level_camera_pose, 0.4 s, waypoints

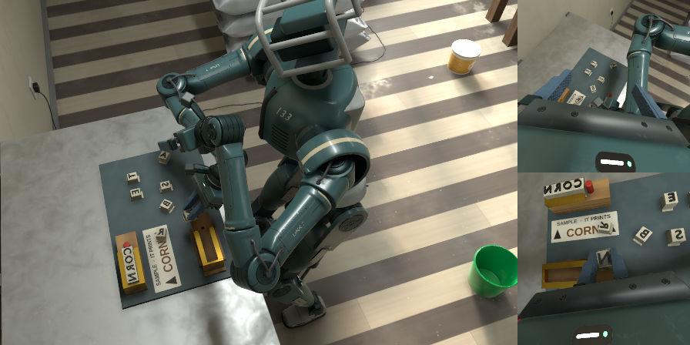R -185 1139 747, -59 76 -27, -41 0 91, 25. L -176 881 794, -54 67 52, 77 13 63, 110. Base. Camera 1231, 0 79 61, 100 0 0
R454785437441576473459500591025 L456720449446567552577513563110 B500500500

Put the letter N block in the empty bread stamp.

R460784437439577480468500595000 L456720448
